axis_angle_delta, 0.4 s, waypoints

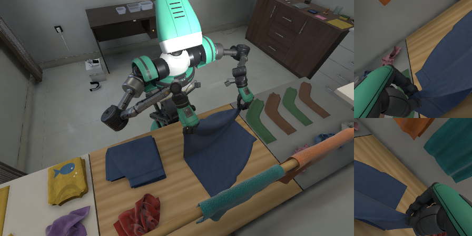R 454 -175 1080, 0 0 -100, 100 0 0, 0, tips 14 38 125, 20 53 126, 4 51 125, -12 47 122, -28 49 109. L 439 224 967, 0 -1 -100, -100 0 0, 1, tips 16 -37 125, 22 -54 127, 6 -53 126, -12 -47 122, -27 -49 110. Base. Camera 778 -476 1738, -50 34 -80, 55 83 1

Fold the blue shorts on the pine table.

right position: 0.4 -0.2 -2.3; thumb: 0.6 3.6 -1.9; index: -0.1 -2.2 -1.0; middle: 0.1 -0.9 -0.5; ring: 0.0 0.1 0.0; little: 0.1 0.0 0.0
left position: 0.6 0.1 -1.0; gripper: 0.0; thumb: 0.4 -3.8 -2.0; index: -0.3 2.4 -1.1; middle: -0.1 1.1 -0.6; ring: 0.0 0.0 0.0; little: 0.0 -0.1 0.0
base: 0.0 0.0 0.0
